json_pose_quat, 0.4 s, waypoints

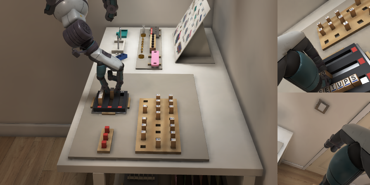R 669 -183 522, 0 0 -100, 100 0 0, 119, tips 21 -14 152, 30 130 154, 6 130 155. L 580 344 58, 0 2 -100, -97 -23 -1, 1, tips 22 -44 153, 24 -75 155, 9 -55 79. Camera 984 -1036 768, -19 87 -45, 98 21 -1
{"right": {"position": [0.669, -0.183, 0.522], "rotation": [0.000, -0.707, -0.707, 0.000], "gripper": 0.119, "thumb": [0.021, -0.014, 0.152], "index": [0.030, 0.130, 0.154], "middle": [0.006, 0.130, 0.155]}, "left": {"position": [0.580, 0.344, 0.058], "rotation": [0.007, -0.785, 0.619, 0.003], "gripper": 0.001, "thumb": [0.022, -0.044, 0.153], "index": [0.024, -0.075, 0.155], "middle": [0.009, -0.055, 0.079]}}

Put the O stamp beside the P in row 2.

{"right": {"position": [0.669, -0.182, 0.522]}, "left": {"position": [0.581, 0.345, 0.057], "rotation": [0.007, -0.785, 0.619, 0.004], "gripper": 0.002, "thumb": [0.022, -0.043, 0.153], "index": [0.024, -0.076, 0.155]}}
